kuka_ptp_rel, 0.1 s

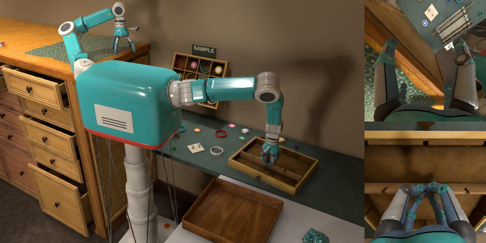R joints 70 102 -127 102 99 -30 -27, 241 -607 44, 1 -1 -100, 86 51 1, 5, tips 0 -8 123, 9 0 122, 0 10 122, -10 0 123. L joints 98 75 -60 106 -63 109 -31, 386 289 461, 0 0 -100, 0 -100 0, 126, tips 0 73 123, 73 0 123, 0 -73 123, -73 0 123. Torso joints 535. Base. Camera -1083 -797 1021, 78 38 -50, 43 -90 -2

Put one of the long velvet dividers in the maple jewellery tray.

R: PTP_REL {A1 -0.32, A2 -0.42, A3 -0.05, A4 -0.23, A5 0.05, A6 0.43, A7 0.11}
R: GRIP(0.0)
